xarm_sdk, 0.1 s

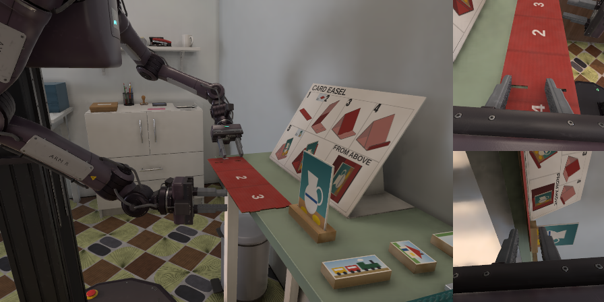R 362 -171 2, 97 -23 0, 0 0 100, 30. L 464 108 28, 2 -82 -57, -100 -3 0, 50. Base. Camera 216 -767 328, 24 92 -30, 97 -25 1
right.set_servo_cartesian([361.7, -170.8, 2.4, 90.0, 0.1, 76.8])
right.set_gripper_position(232)
left.set_servo_cartesian([464.4, 108.4, 27.8, 179.9, -55.1, -88.3])
left.set_gripper_position(390)
base.move(0.0, 0.0, 0.0)

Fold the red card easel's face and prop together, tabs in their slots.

right.set_servo_cartesian([361.7, -170.9, 2.4, 90.0, 0.1, 76.8])
left.set_servo_cartesian([464.8, 112.1, 17.0, 179.7, -55.1, -88.1])
